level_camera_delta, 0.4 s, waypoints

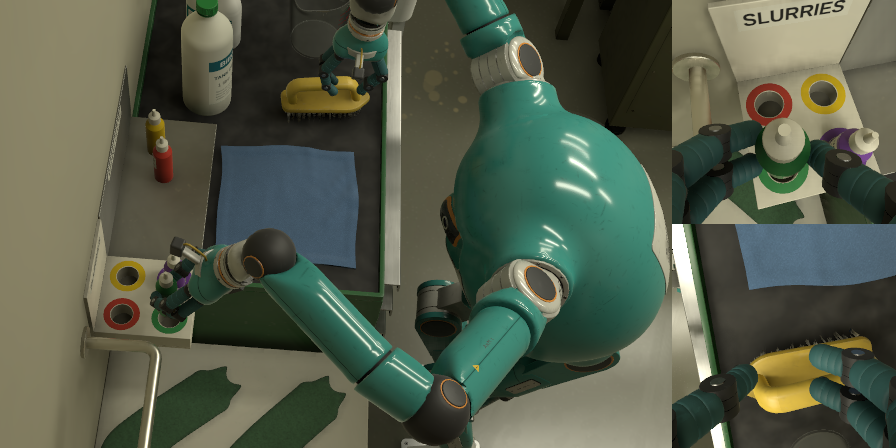R 167 1451 1194, -8 100 0, -100 -8 4, 32, tips 0 -25 145, 12 24 147, -12 24 147. L -102 1430 771, -59 78 18, 30 0 95, 25, tips 0 21 145, 12 -21 147, -12 -20 147. Base. Camera 1563, 9 84 53, 99 -10 0

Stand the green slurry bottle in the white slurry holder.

R500500500500500500501t500500500i500500500m500500500 L500524500500500500486t500491497i500506498m500506498 B499500500
